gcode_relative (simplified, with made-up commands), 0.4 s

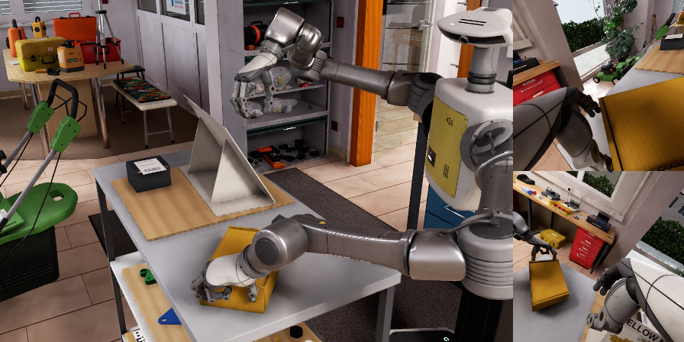R 601 -14 339, -6 13 -99, 91 42 0, 43, tips 14 21 134, 25 80 136, 7 81 135, -11 44 71. L 675 357 52, -3 -38 -93, -99 13 -2, 83, tips 11 -1 133, 25 -100 136, 7 -100 136, -11 -44 71. Base. Camera 624 1208 692, -1 -92 -39, -100 2 -2

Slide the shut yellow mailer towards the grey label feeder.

T1 G91 G1 X-0.3 Y-0.4 Z0.1
T2 G91 G1 X2.4 Y-3.6 Z51.6 A1.5 B-1.1 C-1.1 S79.0
T2 M100 (thumb) 0.1 -4.4 1.0
T2 M100 (index) -0.2 2.2 0.0
T2 M100 (middle) 0.0 2.2 0.0
M100 (base) -0.3 0.2 0.0
